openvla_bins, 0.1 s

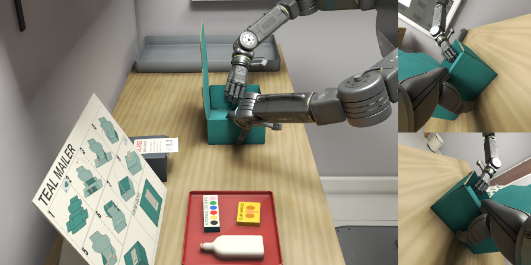R 120 -98 1680, -23 92 31, -4 30 -95, 16, tips 12 26 104, 18 54 104, 3 56 104, -10 55 102, -24 55 92. L 112 14 1471, -21 75 63, -2 64 -77, 27, tips 13 -19 104, 18 -59 105, 4 -59 105, -11 -60 102, -23 -62 91. Camera 719, -3 -89 -46

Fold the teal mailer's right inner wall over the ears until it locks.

128 129 128 134 130 127 17 127 126 130 128 128 128 128 128 128 128 128 128 128 127 128 128 128 128 128 128 128 86 128 128 128 128 128 128 128 128 128 128 128 128 128 128 128
